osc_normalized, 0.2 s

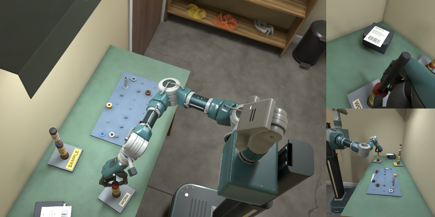R 486 131 143, -22 31 -92, 93 34 -10, 14, tips 17 25 106, 18 66 108, 6 44 66, -10 42 58, -21 41 53. Camera 335 460 1332, 3 -52 -85, -97 -22 10

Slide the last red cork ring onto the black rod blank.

[0.001, 0.000, -0.048, 0.000, 0.000, 0.000, 0.77, 0.000, 0.000, 0.000, 0.000, 0.000, 0.000, 0.000, 0.000, 0.000, 0.000, 0.000, 0.000, 0.000, 0.000, 0.000]
